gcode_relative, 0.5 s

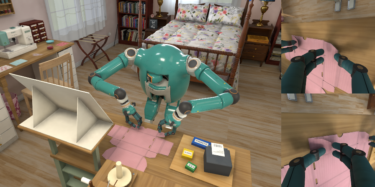R 471 -19 26, 2 45 -89, 1 89 45, 15, tips 0 -15 142, 12 18 147, -12 18 147. L 475 162 43, -1 -46 -89, 2 89 -46, 24, tips 0 23 147, 12 -18 147, -12 -18 147. Base. Camera 1393 394 884, -79 -33 -52, -39 92 1

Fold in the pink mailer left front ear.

T1 G91 G1 X0.0 Y0.0 Z0.0 A0.0 B0.0 C0.0 S49.5
T1 M100 (thumb) 0.0 -0.1 1.0
T2 G91 G1 X-0.4 Y-5.8 Z10.7 A-3.9 B0.0 C-0.2 S4.9
T2 M100 (thumb) 0.0 -3.2 -2.6
